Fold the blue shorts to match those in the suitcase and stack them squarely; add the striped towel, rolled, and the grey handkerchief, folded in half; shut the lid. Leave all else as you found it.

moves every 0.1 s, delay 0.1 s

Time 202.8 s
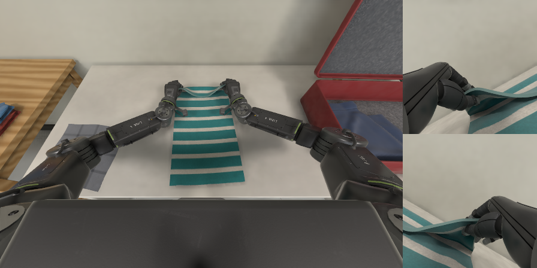C560 R527619384469559574497421562000t513539605i520547607m501545607r489538602l477540592e594588289 L476619381525559577504579439000t513468605i518457606m503455607r489462602l476460592e411594285 E500560

Le499465523
L498499499500500501500
hold
hold
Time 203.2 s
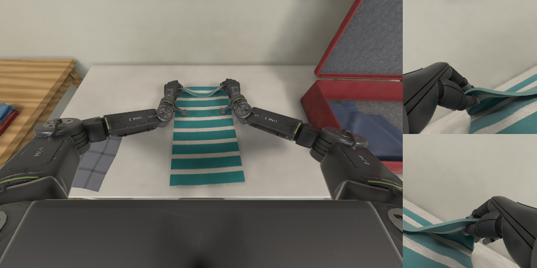C560 R527620384469559574497421562000t513539605i520547607m501545607r489538602l477540592e594588289 L476620381524559577503579439000t513468605i518457606m503455607r489462602l476460592e410583292 E500560

L500500499
hold
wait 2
R500499498t503527487i496482493m503491495r500501500l500501500 L499499498t503471486i498514493m501510495r500499500l500499500
R502499497t501512494i497492496m502498497r499508501l498506501 L498499497t501484493i499505497m500502497r500492501l499493501
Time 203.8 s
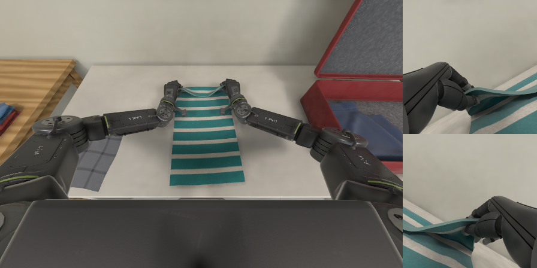C560 R527620384469559574497421562000t513539605i520547607m501545607r489538602l477540592e594588289 L475620381524559577503579439000t513468605i518457606m503455607r489462602l476460592e410582293 E500560

R504500495t499491500i497504499m501509499r499513501l499516501 L496500496499500500500t500503498i499491500m500491499r499484501l499486501
R505500495t498482500i496511499m500512499r499518500l500518500 L495500495t499512499i499485500m500488499r499481501l500483500
R506500495t499479500i498511499m501512499r500514500l501512499 L494499495t500514499i500485499m500488499r501490499
R506499495m500507499r501508499l501506499 L493499495499500500500t500510501i500491500m500493500r501493499
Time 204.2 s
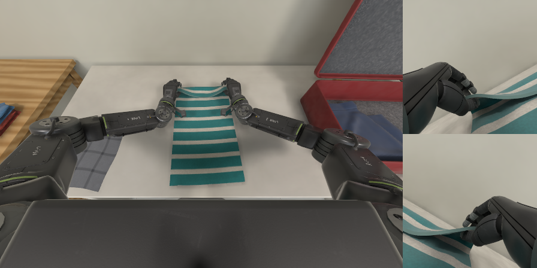C560 R528620383469559574497421562014t513528605i518554606m503555606r488554603l476556592e595588288 L474620380524559577503579438016t513474604i517446606m503445605r488445603l476445593e408581292 E500560

R506499496499500501500t500495500i500503500m500502500l501504500 L493499496i500497500m500498500l501496499
R506499496 L493499496499500500500
R507499497499500500500t500501500 L493499496i500501500
R507498497 L493499496499500500500t500499500
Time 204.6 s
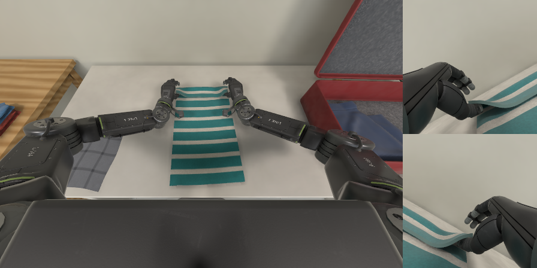C560 R530620382469560574497422562028t513519605i518559606m503559605r489559602l477561592e597588287 L472620379524560576503578437028t513481605i518440605m503441605r489441602l477440592e406581291 E500560

R507498497499500500500e506494500 L493499496
R507498497 L493498496499500500500
R508499497499500500500 L493498496
R508498497 L492498496499500500500
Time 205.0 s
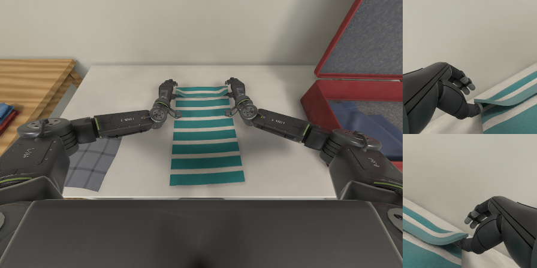C560 R532619381469560573497422563027t513520605i518559606m503559605r489559602l477561592e599586286 L470619378524561575503577437026t513480605i518441605m503441605r489441602l477439591e404580290 E500560

R507498497499500500500 L493498496499500500500e495494499
R507498496499500500500 L493498496499500500500
R507497496498500499500 L493497496498500500500
R506496496497500499500 L493497496497499500500
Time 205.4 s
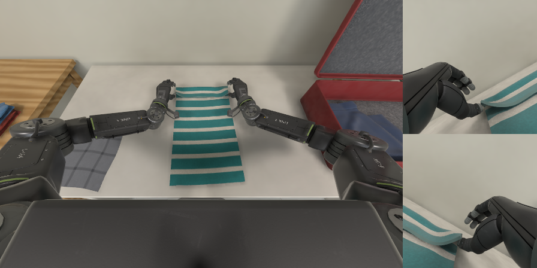C560 R535619380469561573497423564027t513520605i518559606m503559605r489559602l477561592e600585285 L468619377524562575503577436026t513480605i518441605m503441605r489441602l477439591e402579289 E500560

R506495497496500499500 L494496496496499501500
R505496496496501499500 L495496496496499501500
R505496496496501499500 L495495496496499501500
R505495496496501499500 L495494496496499501500
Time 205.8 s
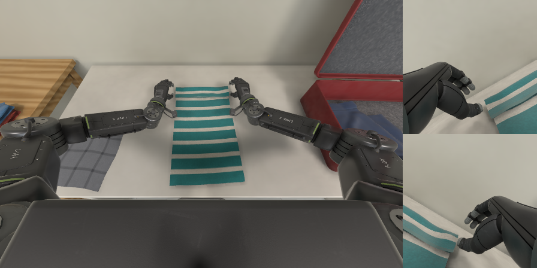C560 R537618379470565570497426567027t513520604i518559606m503559605r489559602l477561592e603583285 L466618376523565572503574433026t513480605i518441605m503441605r489441602l477439591e400577288 E500560

R504494497 L495493496496500500500
R504493497496500499500 L496493496496500500500
R504493496496500499500 L496494496496500500500
R504493496496501499500 L496493496496499501500
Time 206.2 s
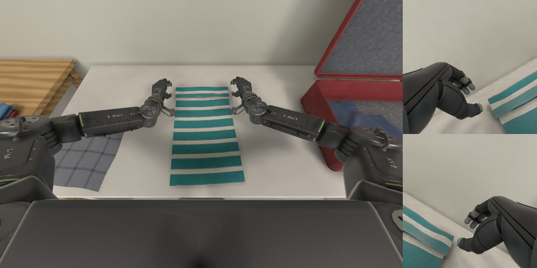C560 R538617378471568568496429570027t513520605i518559606m503559605r489559602l477561592e605581284 L464616375523568569503571429026t513480605i518441605m503441605r489441602l477439591e398575288 E500560

R503492497496501499500 L497492497496499501500
R502492498495501499500 L498492498496499501500
R501491498495501499500 L498492498495499501500
R501491499495501499500 L499491499495499501500
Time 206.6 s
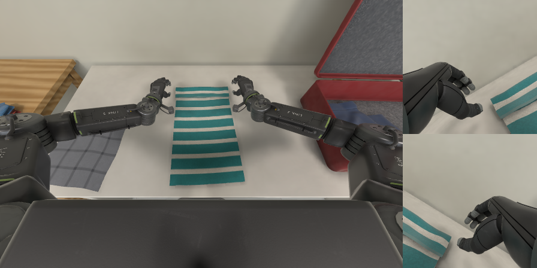C560 R539614378472571564497432573027t513520605i518559606m503559605r489559602l477561592e606578285 L463615374521572566503567426026t513480605i518441605m503441605r489441602l477439591e397572287 E500560

R500491499495500499500 L500491499495499501500
R500491499495500499500 L501491500495500501500
R500491500495500499500 L501491500495500501500
R499491500495501499500 L501491500495500500500
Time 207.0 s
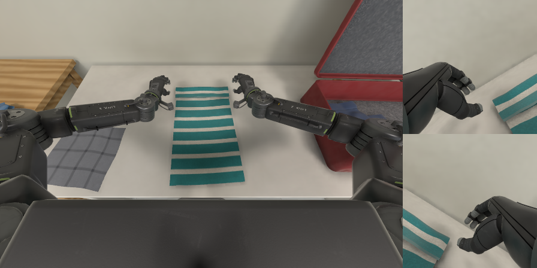C560 R539612377473575560496437577027t513520604i518559606m503559605r489559602l477561592e607574286 L463612374520576562503563422026t513480605i518441605m503441605r489441602l477439591e396569288 E500560

R499490500495501498500 L501491500495499500500
R498491499495501498500 L501491499495499501500
R498491499495501499500 L502491499495499501500
R498491500495501499500 L502491500495499501500
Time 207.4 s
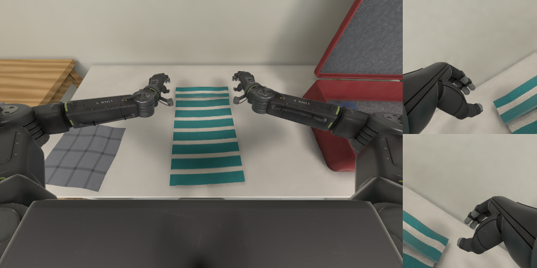C560 R539610378475579556496441581027t513520604i518559606m503559605r489559602l477561592e607570287 L463610374519579558504559419026t513480605i518441605m503441605r489441602l477439591e396566289 E500560

R498492500495500499500 L503491500495500501500
R497492500495500499500 L503491500495500501500
R497492499495500499500 L503491499495500501500
R497491499496500499500 L503491500496499500500
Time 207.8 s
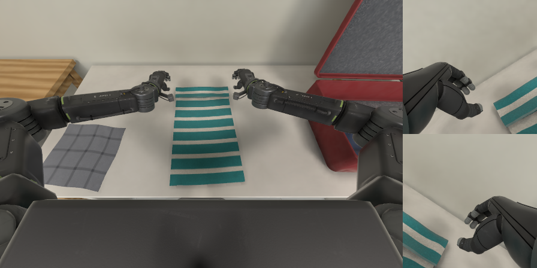C560 R538607378476582552496446584027t513520605i518559606m503559605r489559602l477561592e607567289 L464607374518583553503554416026t513480605i518441605m503441605r489441602l477439591e396563290 E500560

R496491499496501499500 L503492500496499500500
R496492500496501499500 L503492500496499501500
R496492500496501499500 L504492500496500501500e504489506
R496492500496500499500 L504492500496500501500
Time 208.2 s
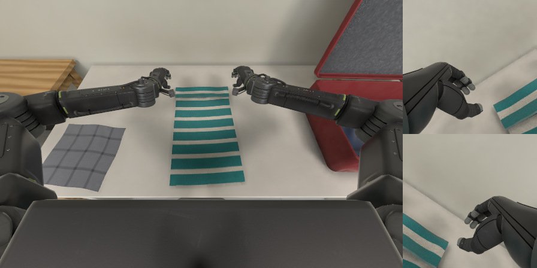C560 R537605378478585548496450586027t513520605i518559606m503559605r489559602l477561592e607564290 L465605374517585550504550413026t513480605i518441605m503441605r489441602l477439591e397561291 E500560

R496492499497500499500 L504492500496500501500
R496492499497500499500 L504493500
R496493499497501499500 L505493500497499500500
R495493500496501499500 L505493500497499500500
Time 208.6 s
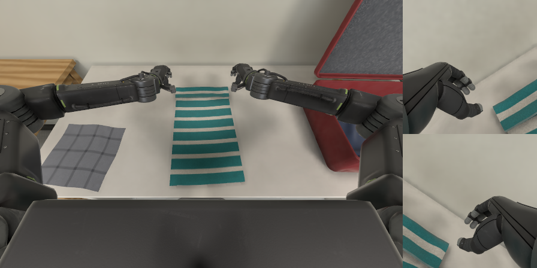C560 R536603378479587545496453588027t513520604i518559606m503559605r489559602l477561592e606562292 L466603374516587546503546411026t513480605i518441605m503441605r489441602l477439591e398558293 E500560

R495493500e495489507 L505492500496499500500
R495493499497500499500e495488507 L505492500
R496494499498500499500e496492505 L504494499497500501500
R497496499498500499500 L503496499
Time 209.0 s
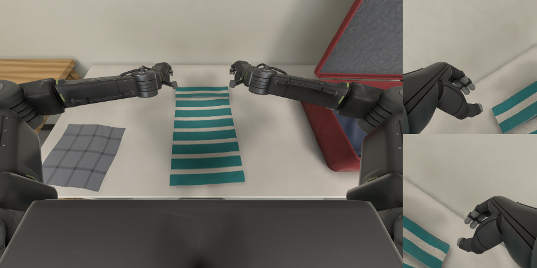C560 R534601378480588542496456590027t513520605i518559606m503559605r489559602l477561592e605558294 L468601375516589543504543410026t513480605i518441605m503441605r489441602l477439591e399556294 E500560

hold
hold
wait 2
R498499500499500500500t500495500i500505500m500505500r500506500l500505500 L503500501499500500500t500505500i500495500m500495500r500495500l500495500
R495500501497500500500t500489500i500510500m500511500r500511500l500510500 L506501503497500500500t500511500i500490500m500490500r500490500l500490500
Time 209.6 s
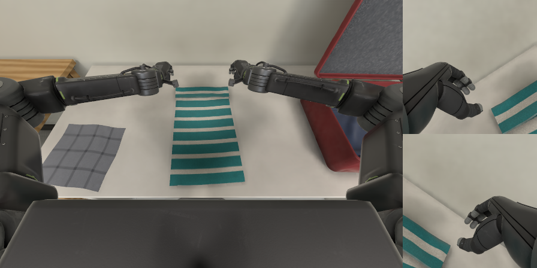C560 R534600378480589541496458590027t513520604i518559606m503559605r489559602l477561592e604557294 L468600375515590542504542409026t513480605i518441605m503441605r489441602l477439591e400555295 E500560

R492503504494500500500t500485500i500515500m500515500r500515500l501512500 L509503505495500500500t500515500i500485500m500485500r500487500l500485500
R490505505492500500500t500483500i500517500m500517500r500516500l501513498 L511505507493500499500t500517500i500483500m500483500r500484500l500485498
R489506506491501500500t500486500i500514500m500513500r500513500l500510497 L513507507491500499500t500515500i500486500m500486500r500486500l500489496
R488507506491501499500t500491500r500508500l499508497 L513507508491500499500
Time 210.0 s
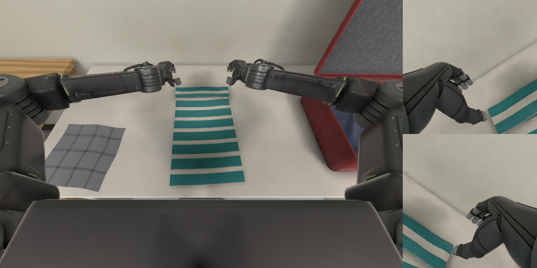C560 R532601379480591536496462593058t512505605i518575606m503575606r489575602l477576591e601556297 L471601376515591538504537407057t513495605i518425606m503425606r489426603l476423591e402554297 E500560

R488508506491501499500 L513508508491501500500
R489510506491500499500 L513509508491501500500e520496513
R490511506491500499500m500501500 L512511507491501500500r500499500e519496512
R490512506491501500500 L512512507491500500500
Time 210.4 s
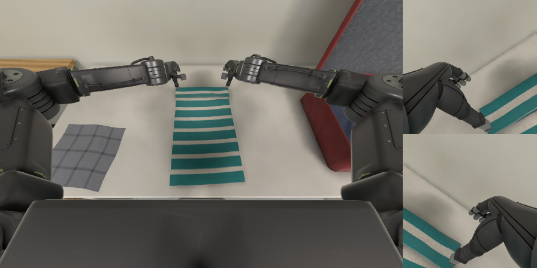C560 R528604381481595527496472596075t512496605i518583606m503582606r489583602l476583588e596555300 L475605379516595528504528404075t513505605i518417606m503417605r489417602l477420590e408554301 E500560

R490512506491501500500 L511513507491500500500
R490513506491501500500 L510512508491500499500
R491514506491500499500 L510513508491500499500
R491514506491500500500e478500511 L509514507491500499500
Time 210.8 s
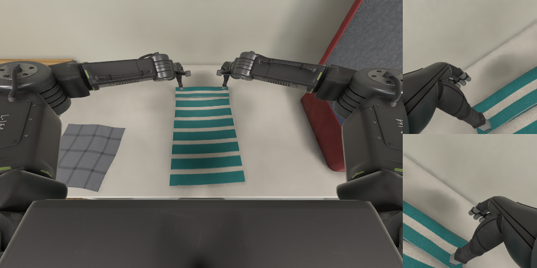C560 R525608383482597517497482598075t512496605i518583606m503583606r489583602l476583588e591555304 L479609381517597518503517402075t513505605i518417606m503417605r489417603l477420590e414553304 E500560

R492515506491500500500 L508516507491500500500
R492517506491501500500 L508518507491500500500
R493520506491500500500 L508520507491500500500
R493521507491500499500 L507521507492500500500
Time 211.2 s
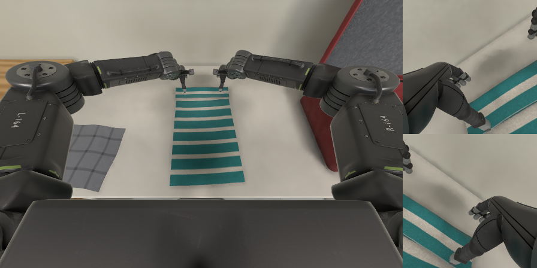C560 R522615385482598506497493600075t512496605i518583606m503583606r489583602l476583588e584556307 L481615384517598507503507400075t513505605i518417606m503417605r489417603l477419589e420555307 E500560

R494520506492500499500 L506520506492500500500
R495519505493500500500 L505519505493500500500
R496516504494500500500 L504515504494500500500
R497512503496500500500 L503512503496500500500
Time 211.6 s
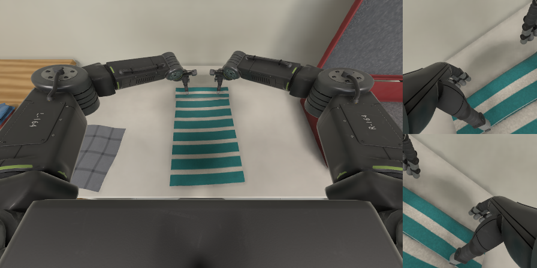C560 R520622387483598497497503600075t512496605i518583606m503583606r489583602l476583588e577559309 L484622386517598498503497400075t513505605i518417606m503417605r489417603l477419589e427558309 E500560

hold
L501503500
hold
hold
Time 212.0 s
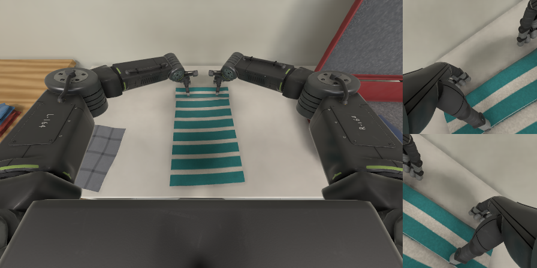C560 R519625387483598493497507600075t512496605i518583606m503583606r489583602l476583588e574561309 L484625386517598494503493400075t513505605i518417606m503417605r489417603l477418589e430560309 E500560

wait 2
R500500499 L500500498
L500501498
R500500498
R499500498 L500502499
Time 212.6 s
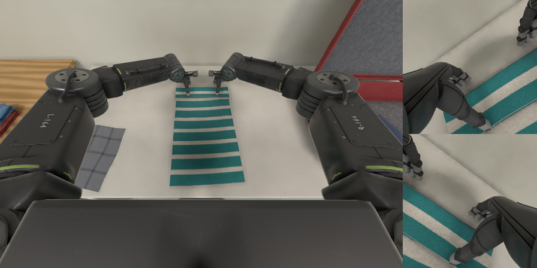C560 R519625388483598493497506600075t512496605i518583606m503583606r489583602l476583588e574561309 L484625386517598494503494400075t513505605i518417606m503417605r489417603l477418589e430560309 E500560

R500501498
L501502499
R500501499
R500501499 L500502498
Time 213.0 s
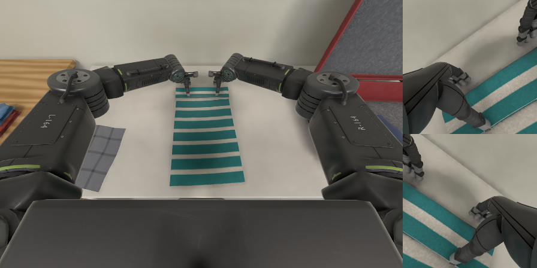C560 R519625387483598493497506600075t512496605i518583606m503583606r489583602l476583588e574561309 L485626387517598494503494400075t513505605i518417606m503417605r489417603l477418589e430561309 E500560

R499501499 L500502498
hold
hold
hold
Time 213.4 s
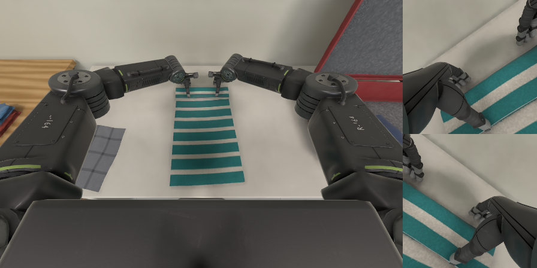C560 R519626388483598493497506600075t512496605i518583606m503583606r489583602l476583588e573562309 L485627386517598494503494400075t513505605i518417606m503417605r489417603l477418589e430561309 E500560

hold
R500501498t500504500i500496500m500495500r500495500l501496502 L499499498t500496500i500505500m500505500r500505500l500505502
R500503497501501500500t500510500i500491500m500490500r500490500l501490503 L498500498501500499500t500491500i500510500m500511500r500510500l500511503
R500503496502501500500t500510499i500491499m500489499r500489500l501489503 L497500496502500499500t500490500i500510500m500512500r500511500l500512502
R500502494t500509499i500492499m500488499r500489500l500491501 L498500495503500500500t500491500i500510500m500512500r500511500l500505500
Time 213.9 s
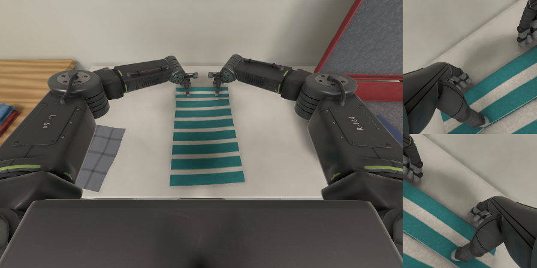C560 R519627387483598494497506600061t513502605i518576606m503576606r489576602l477576591e573562309 L484627386518598495503494400061t513499605i518425606m503425605r489424603l477428592e430561309 E500560

R501501494502500500500t500511500i500490500m500490500r500490500l500494500 L499500494t500491500i500510500m500505500r500510500
R501500494t500505500i500495500m500495500r500495500l500495500 L500500494t499491500i500503500m500505500r500505500l500502499
R501500495t500505500i500495500m500497500r500497500 L500500495i500504500m500504500r500504500l500504500
R500500495t499504500i500497500 L500500495t500498499i500504499r500506500l500507500
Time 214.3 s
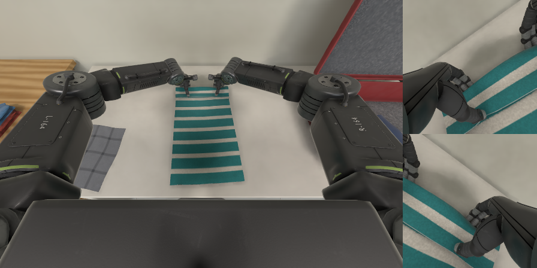C560 R519627386483598496497504600043t513511604i518567605m503565605r489566603l477567592e575562309 L484627385518598497503496400043t513490605i518434606m503434605r489434603l477432592e428561309 E500560

R500500495r500496500l500497500 L500500495t500487498i500512498m500506499r500508500l500507500
R500500494t500514498i500492499m500496500r500494500l500494500 L500500495t501476494i500516496m500509497r500507500l500507500
R500499494t501524494i499487497m500492498r500494500l500494500 L500499495t501476494i500515497m500510498r500506500l500506500
R500499494t501522494i499488497m500492498r500495500l500495500 L500499495t500488497i500508499r500507500l500507500
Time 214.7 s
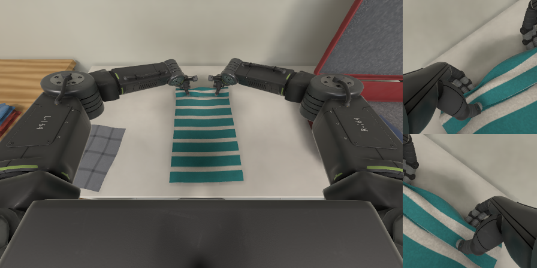C560 R519627385483598496497504600029t513520604i518560605m503562605r489561603l477562592e576562309 L484627384518598497503496400017t514474602i518447603m503443604r489443603l477441592e427561308 E500560

R500499495t500509498i500494499m500494499r500494500l500494500 L500499495t500498500i500504500m500504500r500507500l500507500
R500499495t500500501m500497501r500494500l500494500 L500500494t499501501i500504500m500503501r500506499l500506500
R500499495t500497502i500498501 L500500494t499502501m500503501r500505499l500505500
R500499495t500497501m500498500r500496499l500497500 L500500495t499502501i500503500r500504500
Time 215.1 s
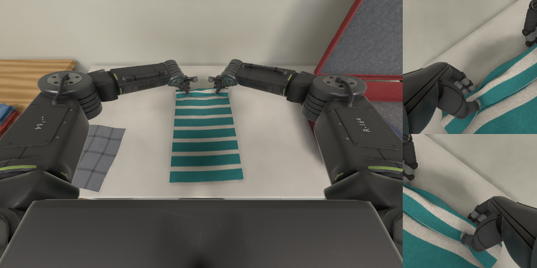C560 R519627383483598496497504600014t513529602i518554604m503556605r489554603l477555592e578562308 L484627382518598497503496400014t514474603i518449604m503447605r489450602l477449592e426561308 E500560

Rm500498500l500497500 Lt499502501m500502500r500504500l500503500
Rt499498501m500498500r500497500l500497500 Lm500502500
Rt499497501 L500500498r500503499l500502500
Rr500498500 Lm500502500l500502500
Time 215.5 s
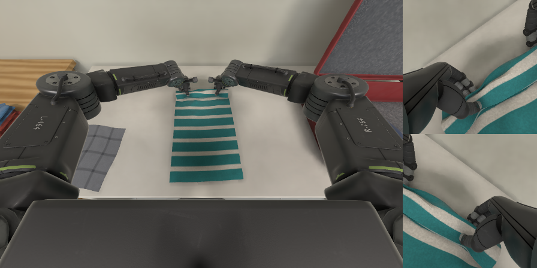C560 R519627382483598496497504600015t513527603i517554605m503554605r489550602l477551592e578562308 L484627382518598497503496400014t514476604i518450605m503449605r489453603l477453592e425561308 E500560

Rl500499500 Lt499501500i500502500r501502500
hold
Lr500502500
Ll500501500
R500500499502500500500t499498500 L500500499502500500500
R500499498505500500500 L500499498505500500500
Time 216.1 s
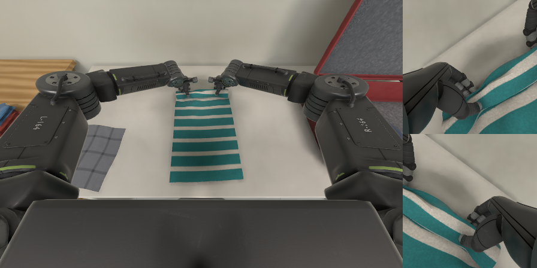C560 R519627382483598496497504600016t513526604i517553605m503554605r489549602l477550592e578562308 L484627382518598497503496400015t513478604i518450605m503450605r489455603l477454592e425561308 E500560

R501499497509500500500t500498501i500500501 L500499497509500500500
R500498496513500500500 L500498496513500500500
R500498496516500500500r500499500 L500498496516500500500
R500498495517500500500i500499499m500499500l500499500 L500498496518501500500
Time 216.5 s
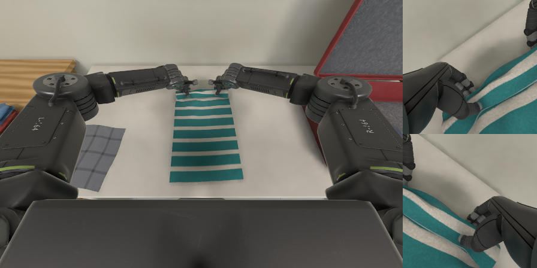C560 R520627382483598504497496600017t514525604i517554606m503554605r489549602l477550592e581563307 L484627381517598505503504400015t514478604i518450605m503450605r489456603l477455592e423562307 E500560

R500498495518499501500t499499500r500498500 L501498495518501500500
R499498495518499501500l500499500 L501498495518500500500
R499498495519499501500e510517491 L501498495518500500500e492515493
R499498495519500501500 L500498495519500500500e493516493
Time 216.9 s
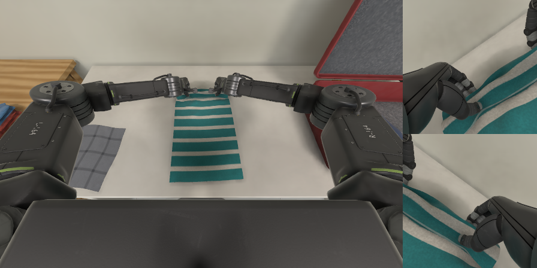C560 R520626382483596522497477597016t514525604i517553605m503553605r489548602l477549592e585567304 L484626381517596523503523403015t514478604i518451605m503451605r489456603l477455592e419565305 E500560

R500499495519500501500 L500498495519500500500
R500498495519500501500 L500498495519500500500
R500499494518500501500 L501499495518500500500
R500499494516500501500 L500499495517500500500
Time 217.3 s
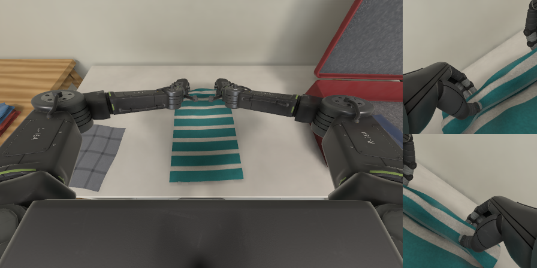C560 R519625381482589541497458591016t513525604i517553605m503553605r489547602l477549592e588572301 L484624380516589542503542409014t513478604i518451605m503451605r489456603l477455592e417570302 E500560

R500499495514500501500 L500499495514500500500
R499499496511500500500 L500499496511500500500
R499499497507500500500 L501499497508500500500
R500500498504500500500
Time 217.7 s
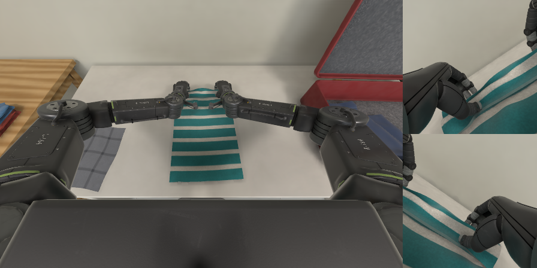C560 R519624380481582554497444583016t513525604i517553605m503553605r489547602l477549592e589578298 L484624379516582555503556417014t513477604i518451605m503451605r489456603l477455592e416575300 E500560

hold
hold
hold
R500499499
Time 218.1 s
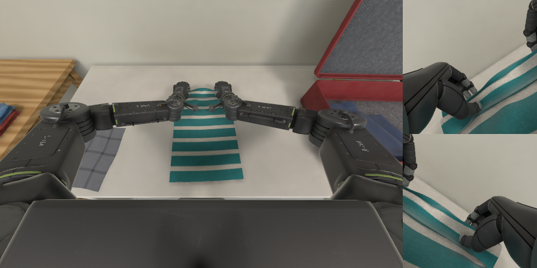C560 R519624380481580557497441581016t513525604i517553605m503553605r489547602l477549592e589579297 L484624379516579559503559419014t513477604i518451605m503451605r489456603l477455592e416576299 E500560

R500499498499500500500t500498501i500501501m500501501r500502500l500502500 L500500497498500500500t500501500i500499500m500499500r500499500l500498500
R500499495497500500500t500495501i500505501m500505501r500508500l500508501 L500500495496500500500t500504501i500493501m500493501r500492500l499493501
R500498493495500500500t500492500i500509500m500509500r500511500l500513500 L500499492494500500500t500507501i500488501m500488501r500482500l499486501
R500498490493500500500t500491500i500508500m500509500r500513500l500511500 L500499490493500500500i500488500m500488500r501486500l500486500e496491502
R500498489492500500500t499491500r500509500l500509499e504489503 L500499488492501500500t499507500r501491499
